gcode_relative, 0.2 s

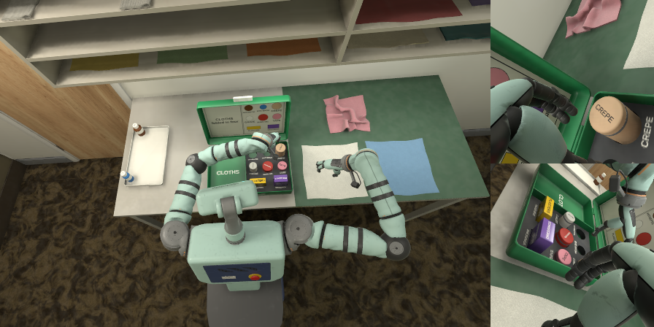R 367 -380 181, 0 0 -100, 46 89 0, 48, tips 13 9 104, 18 69 106, 3 70 105. L 542 -176 117, 1 0 -100, -82 57 -1, 55, tips 12 -6 104, 17 -73 105, 3 -73 105. Base. Camera -11 -97 1209, 40 5 -92, -4 -100 -7

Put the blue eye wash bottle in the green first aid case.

T1 G91 G1 X0.0 Y0.0 Z0.0 A0.0 B0.0 C0.0 S48.4
T2 G91 G1 X-3.3 Y32.6 Z4.0 A0.2 B0.1 C0.8 S51.8
T2 M100 (thumb) 0.0 -1.8 0.0
T2 M100 (index) 0.0 2.2 0.0
T2 M100 (middle) 0.0 2.7 0.8
